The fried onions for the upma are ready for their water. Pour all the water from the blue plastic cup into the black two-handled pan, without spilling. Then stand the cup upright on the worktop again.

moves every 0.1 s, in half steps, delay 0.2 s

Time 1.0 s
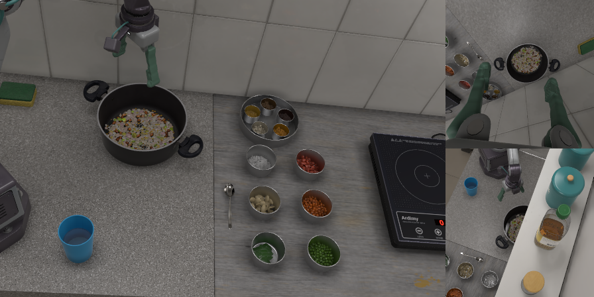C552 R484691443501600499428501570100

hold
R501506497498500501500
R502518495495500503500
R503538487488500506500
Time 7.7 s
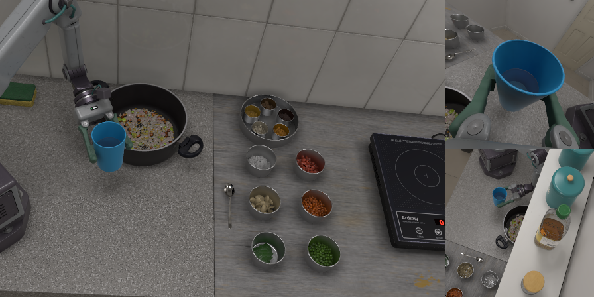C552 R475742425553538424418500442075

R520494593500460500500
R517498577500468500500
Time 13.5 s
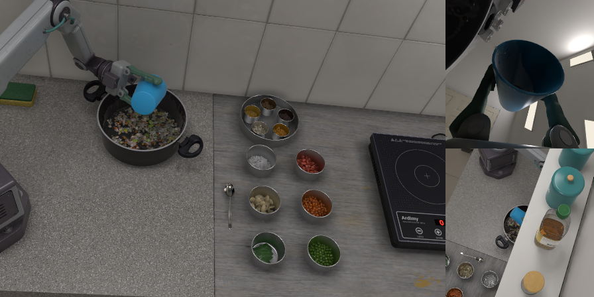C552 R495734464585496447520410539075

hold
hold
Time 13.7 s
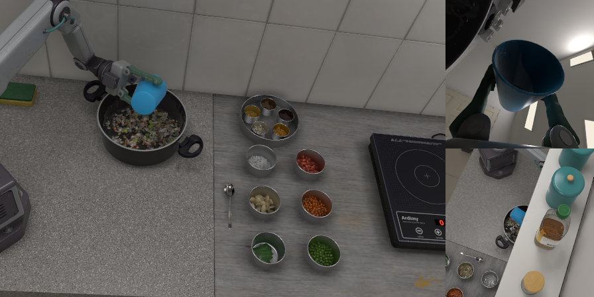C552 R495734464585496447520410539075

hold
R498502496504502500500
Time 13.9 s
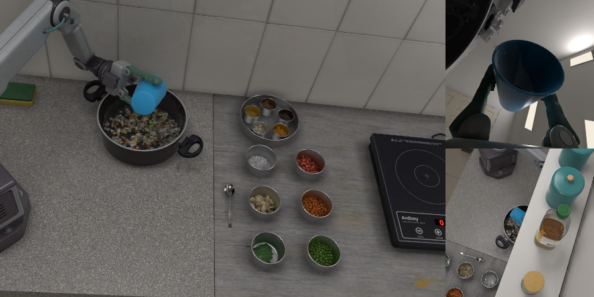C552 R495734464585496447520410539075

R496506493513504498500
R496512488525506496500
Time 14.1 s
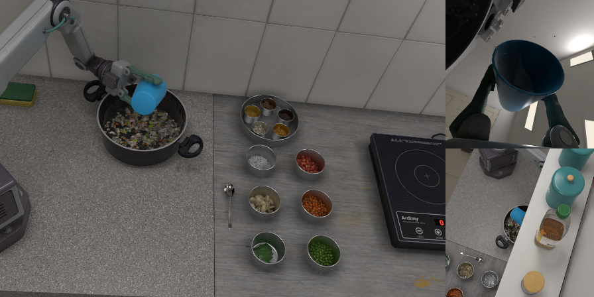C552 R495734464585496447520410539075

R494518485535510493500
R492526480546512490500
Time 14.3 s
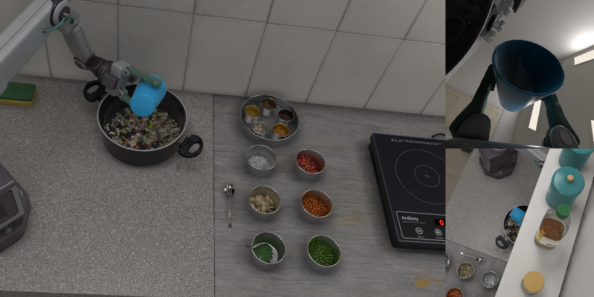C552 R495735463584499446520408533075

R489528479554514488500
R487518480558518486500
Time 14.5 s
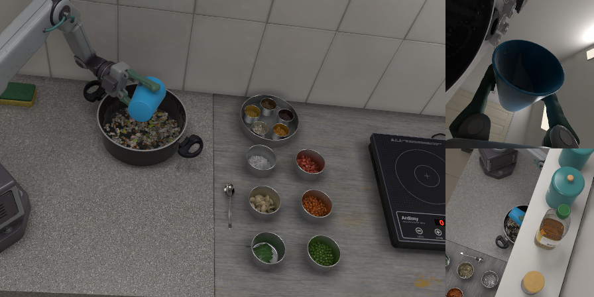C552 R494737461582504443518403518075

R486508480561520482500
R484496477560520481500
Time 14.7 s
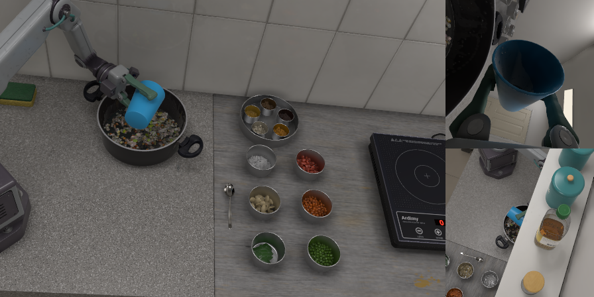C552 R493740459579513440514401497075

R484488472557522480500
R482486469555526476500
